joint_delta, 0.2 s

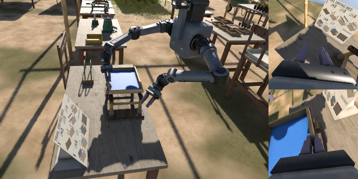R joints 83 10 -104 38 -38 41 -113, 698 -5 240, 10 73 -68, 94 -29 -17, 15. L joints 66 72 -83 117 -38 -57 -53, 564 391 271, 76 27 -59, 34 -94 0, 42. Torso joints 498. Base. Camera 1061 1250 1079, -35 -74 -58, -92 39 6

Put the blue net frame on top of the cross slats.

R491491493483507508501485 B500500500
